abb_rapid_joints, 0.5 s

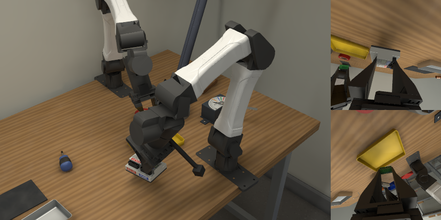R joints 70 10 101 45 81 7, 158 64 98, -1 44 -90, -91 37 20, 30. L joints 2 -16 127 59 58 -72, 282 236 85, 11 -54 -84, 98 22 -1, 44. Camera 747 864 812, -52 -64 -57, -78 63 0
T_ROB_R: MoveAbsJ [69.9,9.6,101.0,44.8,80.6,6.8], vmax, fine, tool0;
T_ROB_R: g_MoveTo 29.8;
T_ROB_L: MoveAbsJ [2.4,-15.6,127.2,59.1,58.0,-72.0], vmax, fine, tool0;
T_ROB_L: g_MoveTo 43.8;

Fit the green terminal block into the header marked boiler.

T_ROB_R: MoveAbsJ [60.7,9.1,95.0,59.8,69.4,28.9], vmax, fine, tool0;
T_ROB_R: g_MoveTo 19.8;
T_ROB_L: MoveAbsJ [27.2,-23.3,124.4,66.1,74.8,-63.1], vmax, fine, tool0;
T_ROB_L: g_MoveTo 33.8;
